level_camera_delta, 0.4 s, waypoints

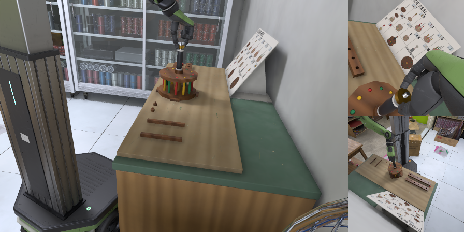R 44 202 987, 4 100 0, 89 -3 46, 13, tips 10 26 124, 20 64 125, 6 45 70, -10 42 62. Base. Camera 1169, 3 48 88, 100 -7 0

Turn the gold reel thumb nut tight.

R500499501500500500501t508498500i494504501m500500500r500500500 B500500500
